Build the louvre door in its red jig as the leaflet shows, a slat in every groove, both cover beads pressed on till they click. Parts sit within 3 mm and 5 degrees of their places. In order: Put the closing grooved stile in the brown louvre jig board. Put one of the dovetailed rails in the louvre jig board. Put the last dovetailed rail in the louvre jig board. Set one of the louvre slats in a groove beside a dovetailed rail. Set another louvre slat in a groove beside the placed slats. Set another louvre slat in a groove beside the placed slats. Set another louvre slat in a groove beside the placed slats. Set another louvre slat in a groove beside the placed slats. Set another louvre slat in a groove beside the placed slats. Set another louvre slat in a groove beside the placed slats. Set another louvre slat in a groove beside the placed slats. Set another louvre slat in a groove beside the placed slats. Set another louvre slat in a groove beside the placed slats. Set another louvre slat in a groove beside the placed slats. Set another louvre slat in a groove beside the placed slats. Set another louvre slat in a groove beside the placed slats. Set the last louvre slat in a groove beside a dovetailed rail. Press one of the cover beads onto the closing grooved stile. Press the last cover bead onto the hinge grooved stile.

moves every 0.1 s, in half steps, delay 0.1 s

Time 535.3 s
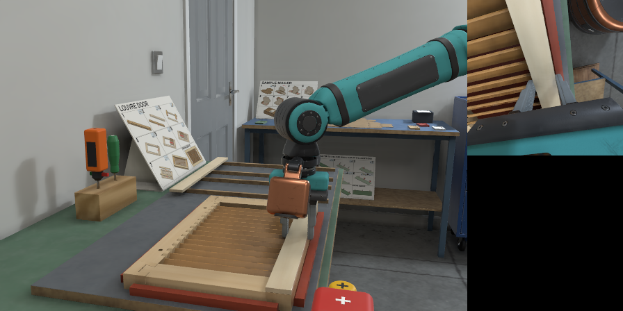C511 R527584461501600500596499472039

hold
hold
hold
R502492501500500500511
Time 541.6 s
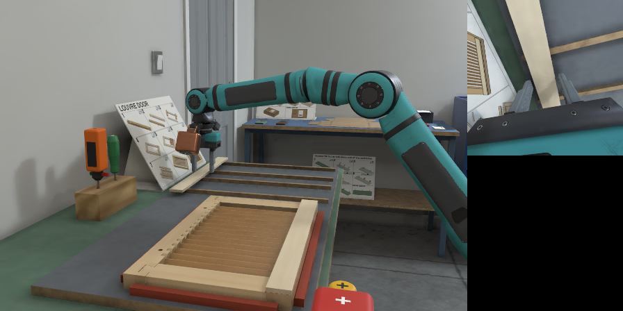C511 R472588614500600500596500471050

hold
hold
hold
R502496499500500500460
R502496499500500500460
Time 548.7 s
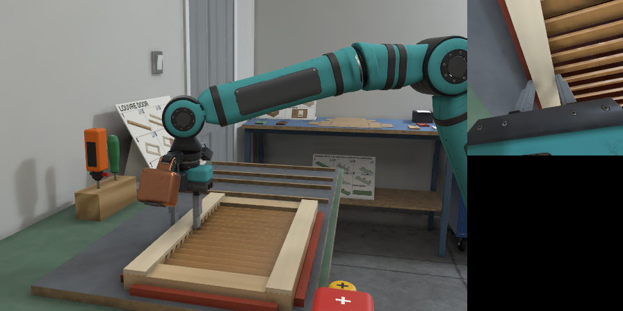C511 R469584478500600500596500472039

hold
R502492501500500500531
hold
hold
hold
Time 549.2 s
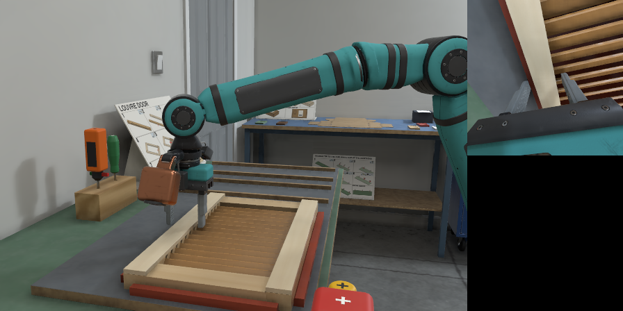C511 R470583478500600500596500472070

hold
hold
R502484501
R502462501
R510434507
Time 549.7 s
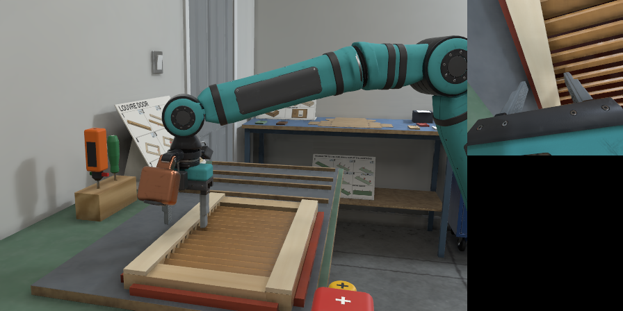C511 R469583478500600500596500472070

R526408517
R545394533
R565390546
R579392556
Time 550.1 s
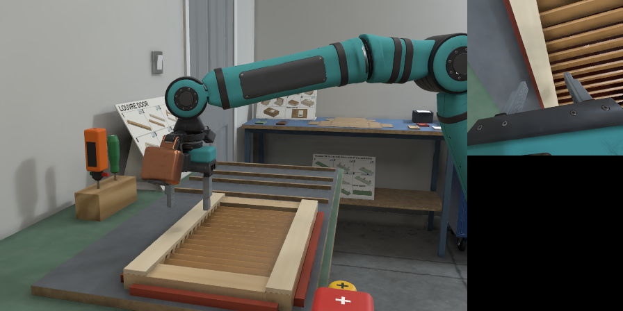C511 R472572480500600500596500472070

R586396560
R589398562
R589400562
R581410556
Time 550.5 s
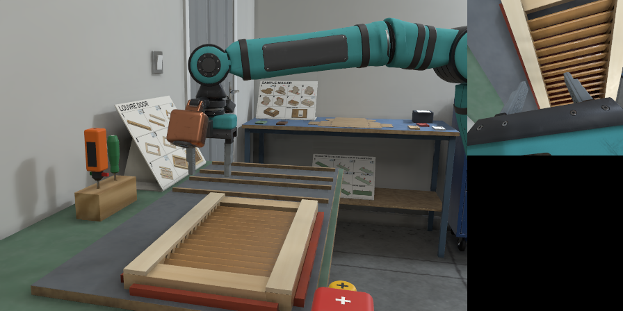C511 R484557488499600499596500472070

R568424547
R549446534
hold
R515484510
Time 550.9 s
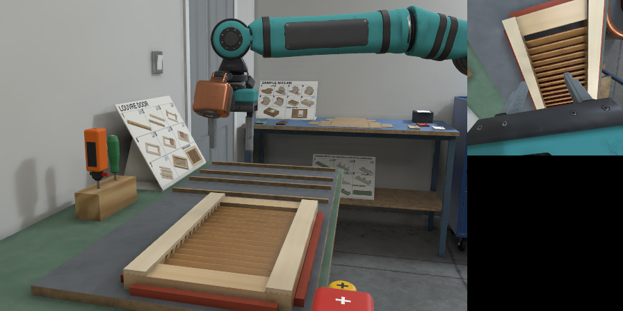C511 R495544496499600499596500472070

hold
hold
hold
R502496499
hold
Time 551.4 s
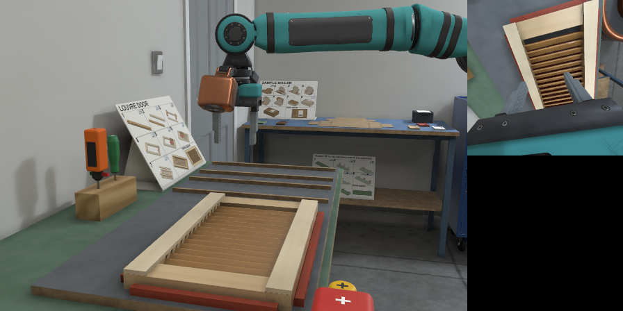C511 R496543497500600500596500472070

hold
R501496498
hold
hold
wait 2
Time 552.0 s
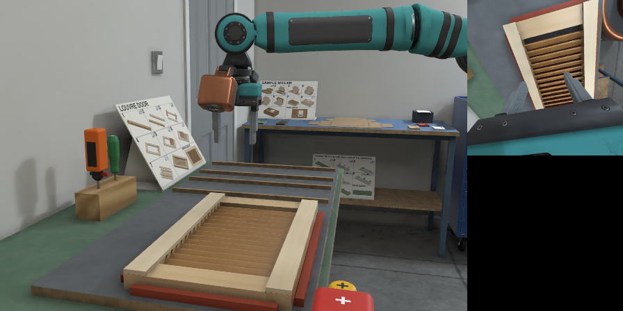C511 R496543497500600500596500472070

hold
hold
hold
hold
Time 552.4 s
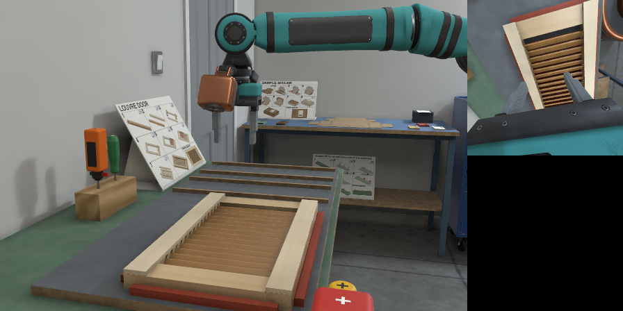C511 R496543497500600500596500472070

hold
hold
hold
hold
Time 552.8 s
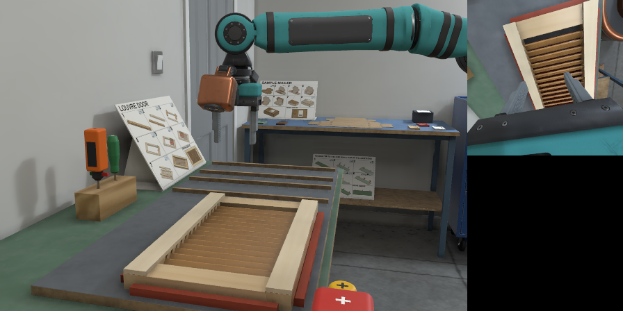C511 R496543497500600500596500472070

done
